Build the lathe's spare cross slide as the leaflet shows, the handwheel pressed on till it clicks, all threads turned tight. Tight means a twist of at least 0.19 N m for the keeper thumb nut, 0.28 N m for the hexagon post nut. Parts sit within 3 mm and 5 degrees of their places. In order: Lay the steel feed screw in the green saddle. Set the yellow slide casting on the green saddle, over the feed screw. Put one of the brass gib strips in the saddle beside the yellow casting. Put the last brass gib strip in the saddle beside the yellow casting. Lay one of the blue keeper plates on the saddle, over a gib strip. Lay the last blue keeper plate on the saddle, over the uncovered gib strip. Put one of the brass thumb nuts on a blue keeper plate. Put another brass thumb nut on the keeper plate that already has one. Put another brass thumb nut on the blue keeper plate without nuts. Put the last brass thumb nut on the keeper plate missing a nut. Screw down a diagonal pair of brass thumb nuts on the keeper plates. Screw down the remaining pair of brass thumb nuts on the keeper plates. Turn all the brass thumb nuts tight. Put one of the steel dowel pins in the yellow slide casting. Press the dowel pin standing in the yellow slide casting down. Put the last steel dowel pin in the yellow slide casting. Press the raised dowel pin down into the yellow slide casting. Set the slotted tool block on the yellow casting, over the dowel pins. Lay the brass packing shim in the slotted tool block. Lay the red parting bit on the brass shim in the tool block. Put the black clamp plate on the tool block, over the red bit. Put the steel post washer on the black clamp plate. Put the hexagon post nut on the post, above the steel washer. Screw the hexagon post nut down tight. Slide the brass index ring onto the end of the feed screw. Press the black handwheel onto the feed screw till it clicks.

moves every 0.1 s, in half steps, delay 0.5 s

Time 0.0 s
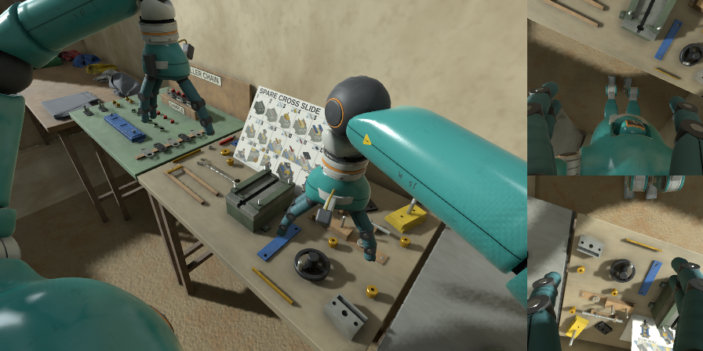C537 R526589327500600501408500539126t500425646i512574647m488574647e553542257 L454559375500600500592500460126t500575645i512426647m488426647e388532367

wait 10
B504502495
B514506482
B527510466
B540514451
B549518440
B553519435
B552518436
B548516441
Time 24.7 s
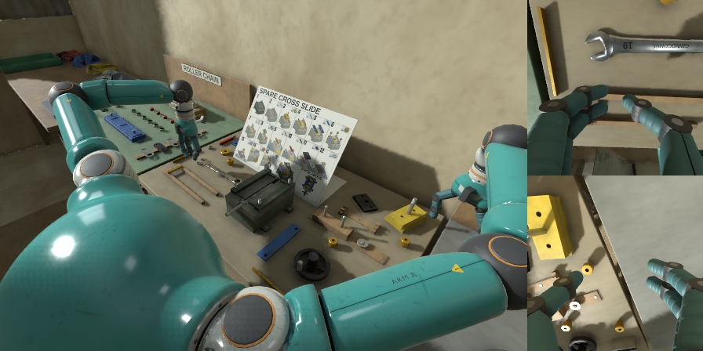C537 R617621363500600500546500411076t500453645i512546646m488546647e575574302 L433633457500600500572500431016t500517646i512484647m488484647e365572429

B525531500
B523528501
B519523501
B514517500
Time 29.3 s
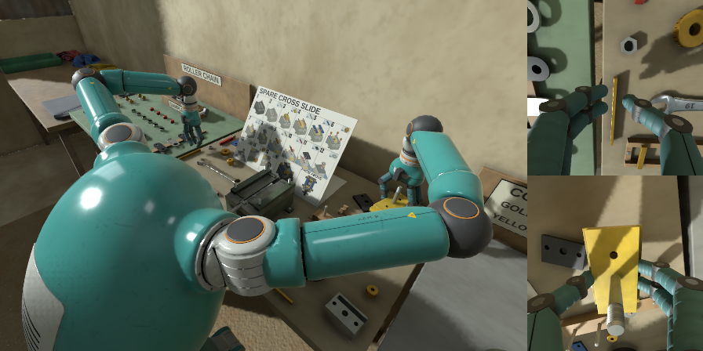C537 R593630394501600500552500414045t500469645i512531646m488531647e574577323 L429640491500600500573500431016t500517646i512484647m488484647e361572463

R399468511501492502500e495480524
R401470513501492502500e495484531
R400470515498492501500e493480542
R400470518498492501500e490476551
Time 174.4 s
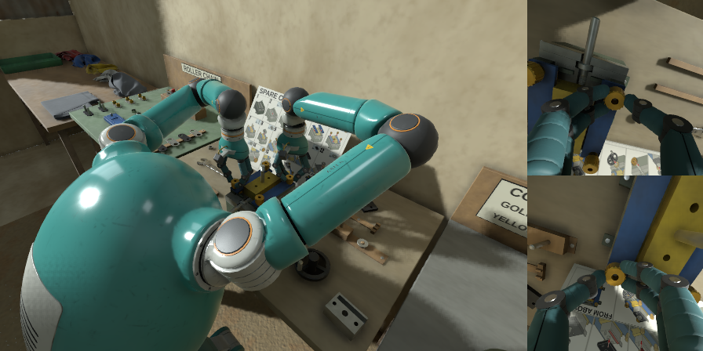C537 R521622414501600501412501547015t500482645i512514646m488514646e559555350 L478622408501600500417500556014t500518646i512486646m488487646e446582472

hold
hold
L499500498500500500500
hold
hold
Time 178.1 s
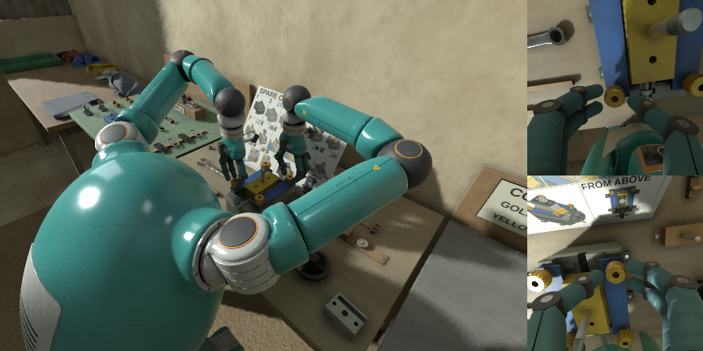C537 R521621414501600501574500432027t500477645i512521646m488522646e564570353 L478621407501600500565500424028t500523646i512478647m488478647e437558469

R500500500500396500500 L500498500500396500500
R500502500500396500500e503512500 L500500500500396500500
R500504500499394498500 L500502500500396500500
R500504500499396498500 L500502500500396500500
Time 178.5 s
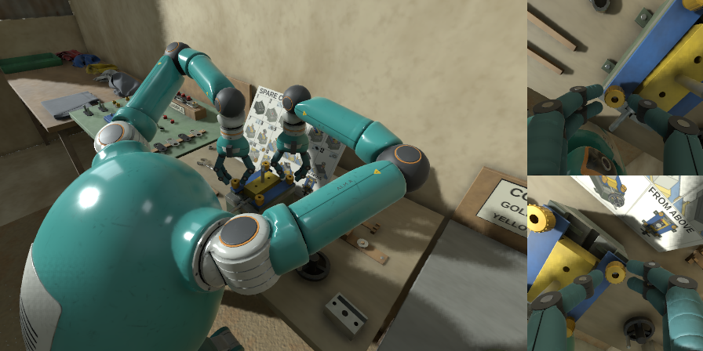C537 R521621414501600501600499505027t500477645i512521646m488522646e564573354 L478621407501600500600499492028t500523646i512478647m488478647e435552467

R500504500500416500500 L498504501500396500500e492472481
R500502500500458500500 L501504502500396500500
R500500500 L500504500500416500500
L500502500500458500500
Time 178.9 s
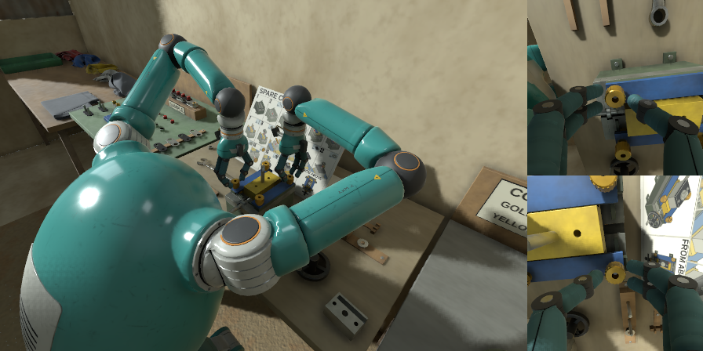C537 R521621414501600501573499568027t500477645i512521646m488522646e565576355 L478621407501600500581499559028t500523646i512478647m488478647e433546464

L500500500500488500500
R500500500500500500500
hold
R500502500t500505500i500496500m500495500 Lt500494500i500505500m500505500
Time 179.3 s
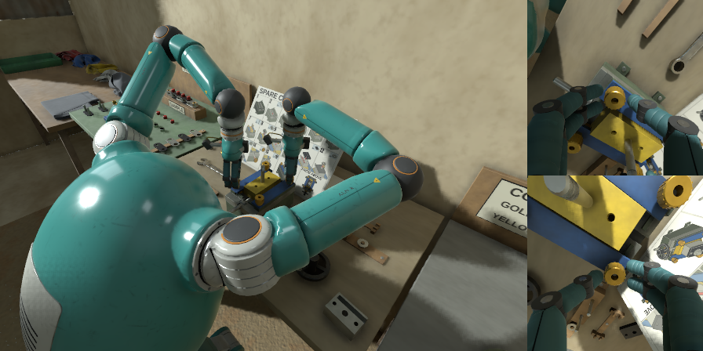C537 R521622414501600501513499599027t500477645i512521646m488522646e565579356 L478621407501600500505500600028t500523646i512478647m488478647e431541460

R500506500 L500504500
R500506500t500505500i500496500 Lt500494500i500506500m500505500
R501504502498500501500t500499500i500496500m500495500 Lt500500499i500506500m500505500
Ri500496500m500495500 L500502500t500500499i500506500m500505500
Ri500496500m500495500 Li500501499m500505500
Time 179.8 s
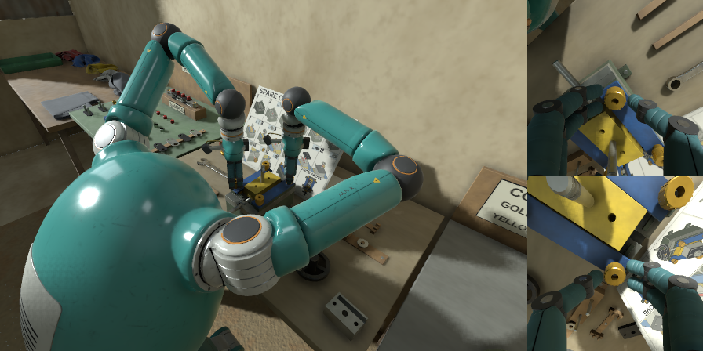C537 R521622414501600501513499599027t500477645i512521646m488522646e565579356 L478622407501600500486500599028t500523646i512478647m488478647e431539459

R500500500500518500500i500496500m500500499 L500502500500518500500i500500499m500502500
R500500500500556500500i500496500m500501500 L500500500500556500500t500485495i500512495m500510496e503512508
R500500500500584500500t500514495i500491497m500489496 L500500500500586500500t500473487i500523490m500519491
R500500497500594500500t500527487i500482491m500479491e501484492 L500500500500594500500t500470484i500525489m500521489
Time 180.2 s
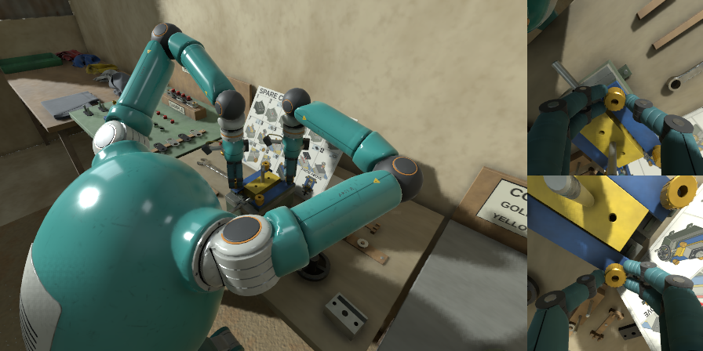C537 R521623414501600500513500599020t500480646i512517646m488517646e565580356 L478622407501600500486500599019t500519646i512484647m488483647e431540459

R502500499500594500500t500533482i500477487m500473487 L502500499500596500500m500522490
R502498499500594500500t500534480i500474486m500471485 L500500497500596500500e509522513
R502498499500596500500t500536477i500473485m500468483 L500500497500596500500t500470484i500524489m500523489
R500498497500596500500 L500500497500596500500t500468482i500526487m500525487
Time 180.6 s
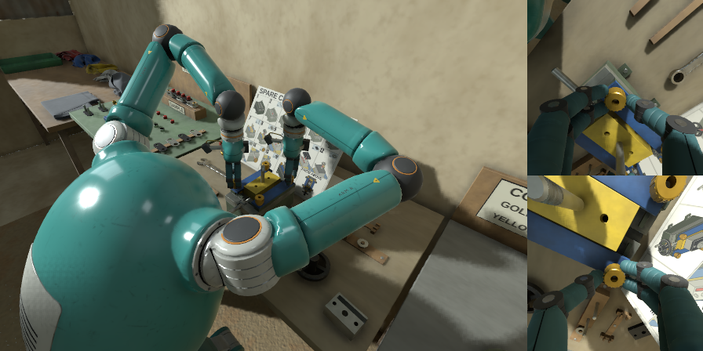C537 R521623414500600500532500595019t500478646i512513647m488516646e565579356 L478622407501600500506500600017t500520645i512485646m488486647e432541460

R500498497499594498500t500535479i500474486m500470484 L500498497500596500500t500465479i500529485m500528485e507520510
R500498497499596498500 L500498497500596500500t500463476i500531483m500530483
R499498496500578500500t500536477i500473484m500468482e498484494 L500498497500596500500
R498498497501538502500 L499498498499596498500
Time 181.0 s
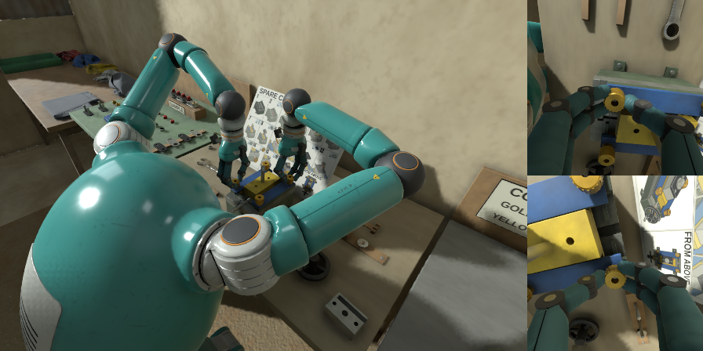C537 R521623414500600500586500550013t500482644i512511645m488514646e565576355 L478622407501600500571499571013t500518645i512487646m488487646e433547464

L498498497499598498500
R498498497500500500500 L498498497500598500500e507518507
L498498497500578500500
L499498498499540498500
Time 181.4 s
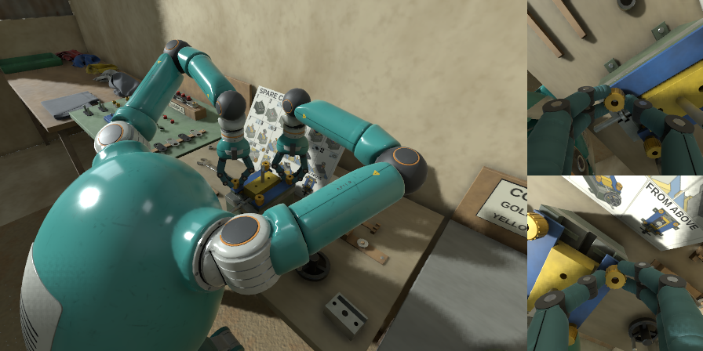C537 R521623414501600500599499489013t500483644i512511645m488514646e564574355 L478622407500600500599500514013t500517645i512487646m488487646e435552466

hold
hold
L499498498500502500500
L498498497500518500500
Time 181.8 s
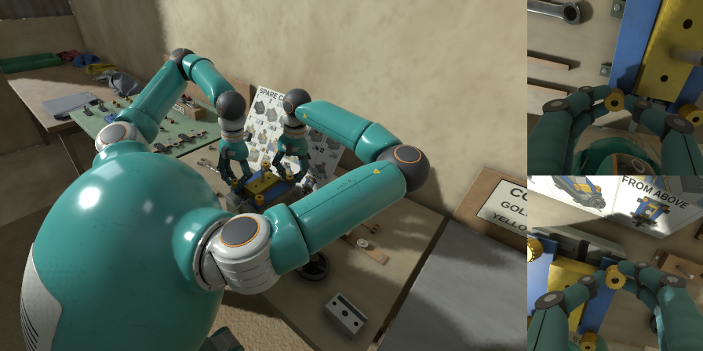C537 R521623414501600500593499463012t500483644i512511645m488514646e564572354 L478623407500600500578500437012t500517644i512487646m488487646e437558468

L498498497500534500500
L499498498500542500500
L499498498500544500500
L499498498499544498500
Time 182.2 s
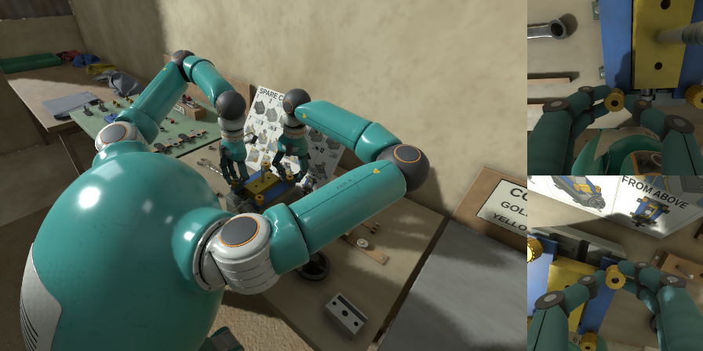C537 R521623414501600500593499463012t500483644i512511645m488514646e564572354 L478623407501600500565499424012t500517644i512487646m488487646e437559469

L499498498497546500500e500508503
L499498498498546501500
L498498497500544500500
L499498498499544498500
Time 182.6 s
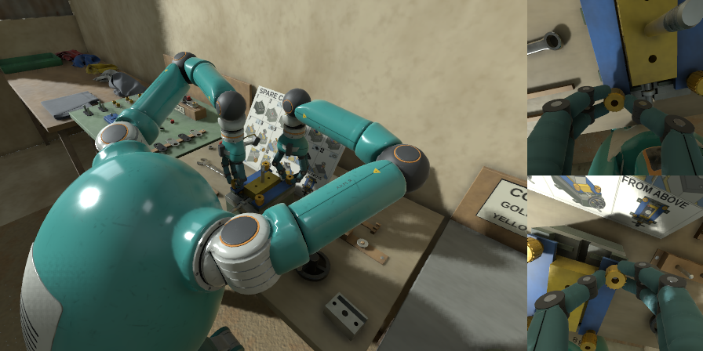C537 R521623414501600500593499463012t500483644i512511645m488514646e564572354 L478623407500600500548500412012t500517644i512487646m488487646e438561469

L499498498499544498500
L500498497500534500500
Rt500535478m500467481 L502498496500522500500
L502498496500516500500
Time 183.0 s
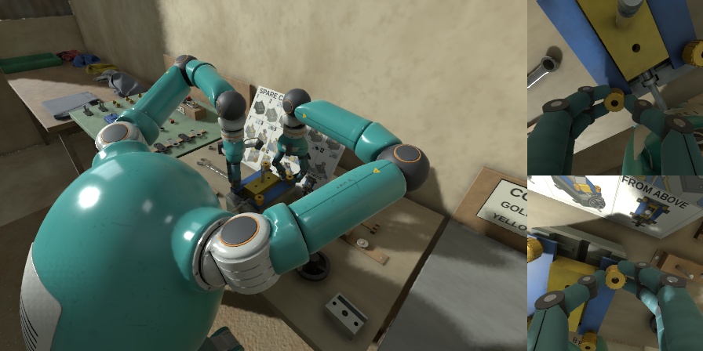C537 R521623414501600500593499463012t500483644i512511645m488514646e564572354 L478623407500600500515500401012t500517644i512487646m488487646e439563470

L503498498499516498500
L503498498497516500500
L503498498497516500500
L503498498500516500500t500464477i500533482
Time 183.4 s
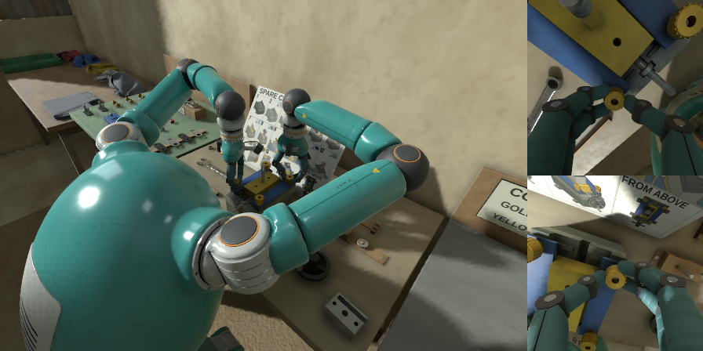C537 R521623414501600500593499463012t500483644i512511645m488514646e564572354 L478623407501600500485500401012t500517644i512486646m488488646e440566471

L502498496500516500500e502498499
L504498495499516498500
R499500498500500500500 L500500497500496500500
hold
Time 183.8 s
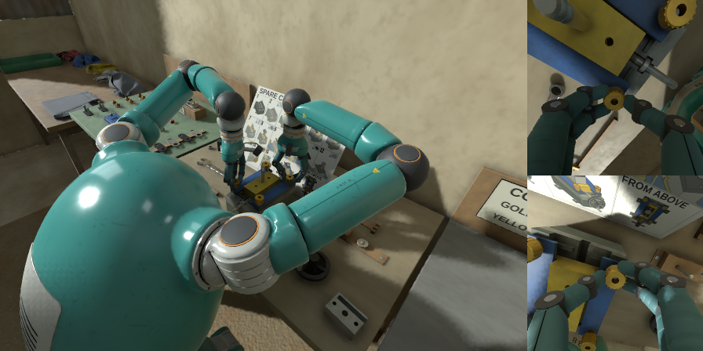C537 R521623414501600500593499463012t500483644i512511645m488514646e564572354 L478623408501600500475501403012t500517644i512486646m488489646e440567471

hold
hold
hold
R500500497500504500500
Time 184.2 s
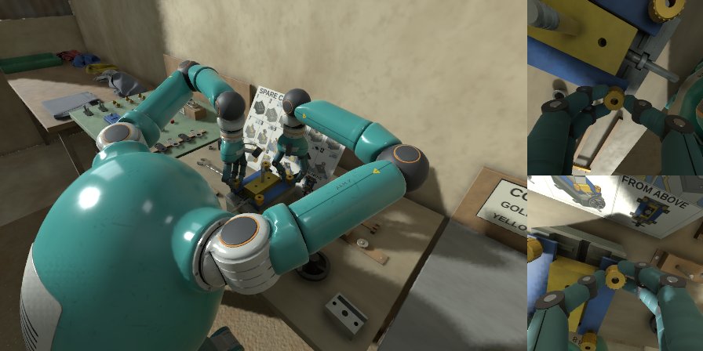C537 R521623414501600500593499463012t500483644i512511645m488514646e564572354 L478623408500600501463501407012t500516644i512485646m488489646e440567471

R500500497500522500500
R500500497501536502500
R499500498501542502500
R499500498500544500500
R499500498500544500500
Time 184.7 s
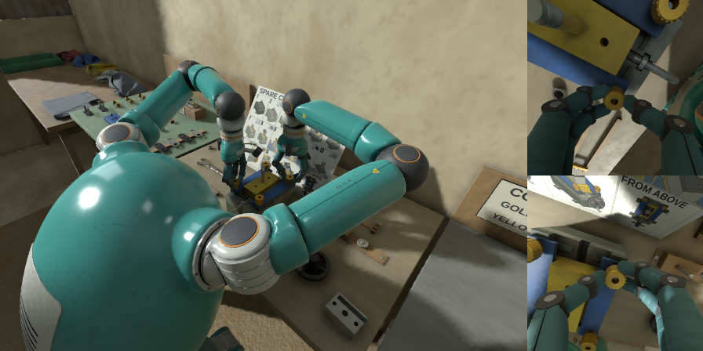C537 R521623414501600500593499462012t500483644i512511645m488514646e564572354 L478623408500600501467501405012t500516644i512485646m488489646e441567471

R499500498500544500500
R499500498500542500500
R499500498501542502500e498488497
R499500498503544500500
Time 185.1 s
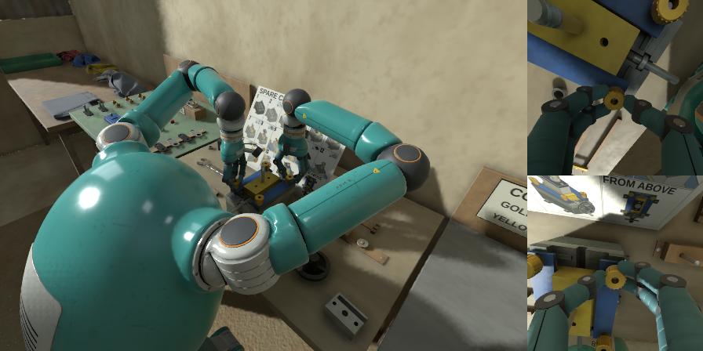C537 R521623414501600500581499442012t500483644i512511645m488514646e564572354 L478623408500600501467501406012t500516644i512485646m488489646e441567471

R497500500502544499500
R497500500500542500500
R497500500500544500500 Lt500465478i500534481
R497500500501544502500t500535479i500474485m500466480
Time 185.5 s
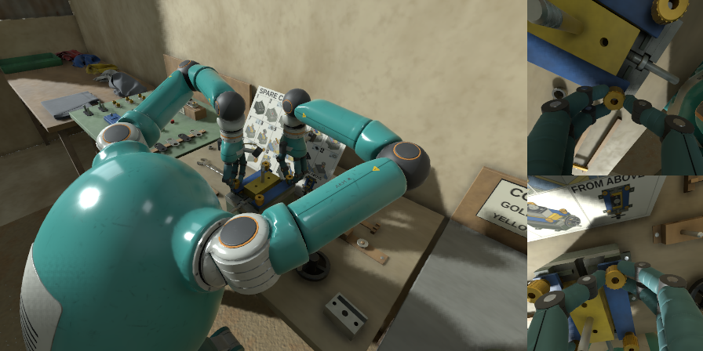C537 R521623414501600500558499418012t500483644i512511645m488514646e564571354 L478623408500600501467501406012t500516644i512485646m488489646e441567471

R497500500501540502500
R497500500502530499500
R498500501502520499500
R497498502501516502500
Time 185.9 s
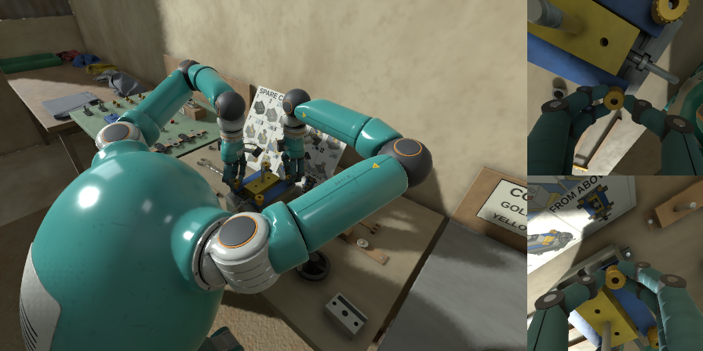C537 R521623414501600500528499404012t500483644i512511645m488514646e563568353 L478623408500600501467501406012t500516644i512485646m488489646e440566471

R500500500500494500500 L500500500500500500500
hold
hold
hold
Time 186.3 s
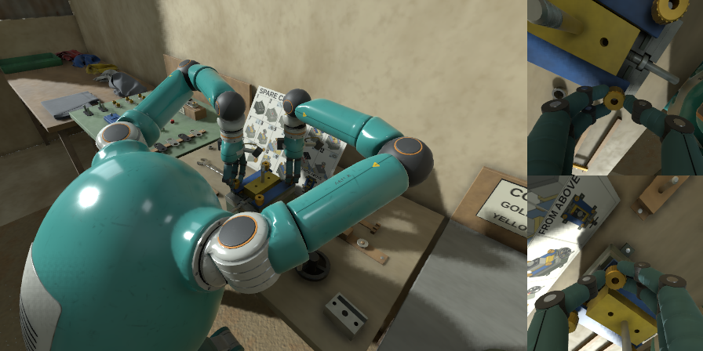C537 R521623414501600500500500400012t500483644i512510645m488514646e563567353 L478623408500600501467501406012t500516644i512485646m488489646e440566471

hold
R500496500t500521490i500485493m500480490 L500496500t500479490i500520491m500516492
R500492500t500502499i500498499m500498499 L500492500t500498499i500502499m500502499
Rt500499500i500501500m500501500 Lt500501500i500499500m500499500
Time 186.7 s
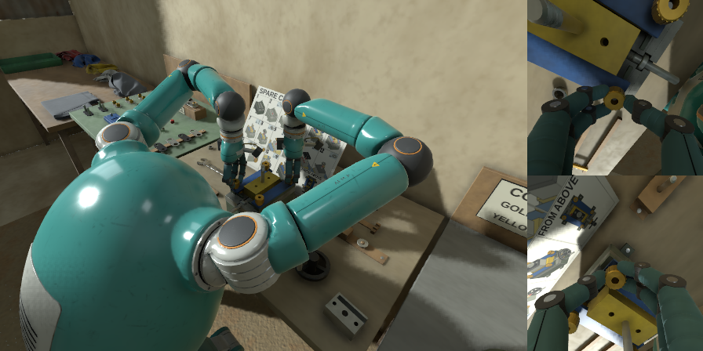C537 R521623414502600500500500400012t500483644i512510645m488514646e563568353 L478623408500600501467501405012t500517644i512485646m488489645e440566471

Rt500498500i500502500m500502500 Lt500502500i500498500m500498500
Rt500497500i500503500m500503500 Lt500503500i500497500m500497500
Lm500497500
Ri500501499 Li500498499m500498499
Rt500501499 Lt500499499m500498499
R499496498t500499500i500505500m500504500 L498496501t500501500i500495500m500494500
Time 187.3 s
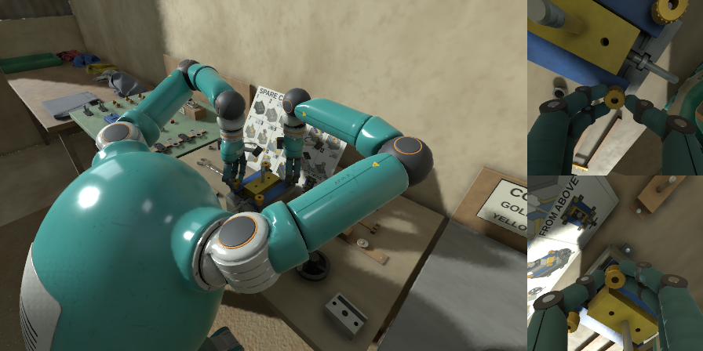C537 R521623414502600500500500400017t500480645i512513646m488516646e563567353 L478622408500600501467501405016t500519645i512483647m488487646e440566471

R495470494500498500500t500498501i500508501m500506500 L499472508500498500500t500503501m500493501
R487442485500494500500t500497501i500508501 L501450522500494500500t500504501m500494501
R461434464500482500500 L509460557500482500500i500498500m500496501
R439442440500468500500t500498500 L521482591500470500500
R428462428501462502500e494470485 L548496594500462500500t500501500e463510514
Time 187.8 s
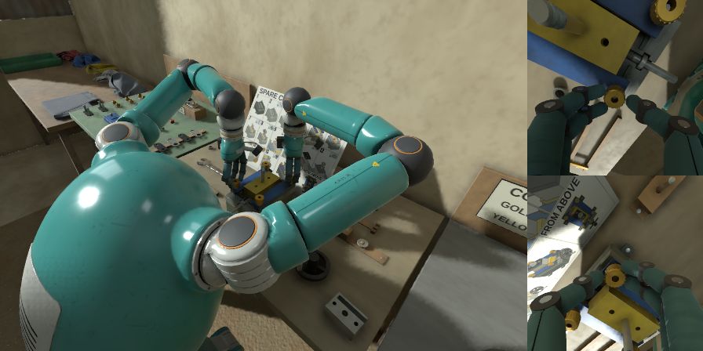C537 R521622414502600500500500400022t500478644i512515645m488518646e563567353 L478622408500600501467501405022t500521644i512480646m488484646e440566471

R424486426500460503500e494480492 L575502576502460499500m500499500
R436530435498466501500e500498503 L592508545502464499500
R451568449498474501500 L593520519502470499500
R472572471500484503500 L562536504502482499500
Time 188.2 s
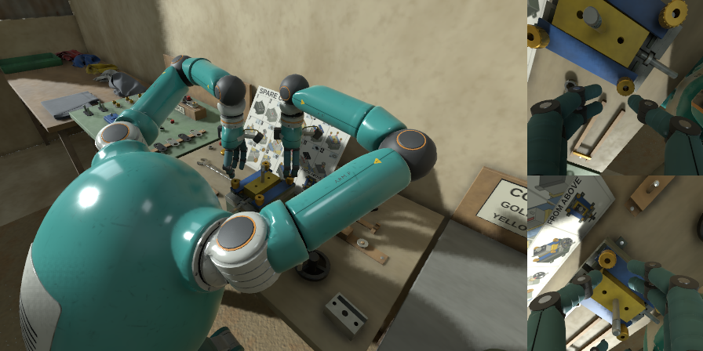C537 R517612410501600500506500400030t500476645i512523646m488524647e562562351 L479614414500600501474501404030t500524645i512476647m488477646e434564472

R487556489 L526544498
R494530499 L504528499
R497510500 L499510498
hold
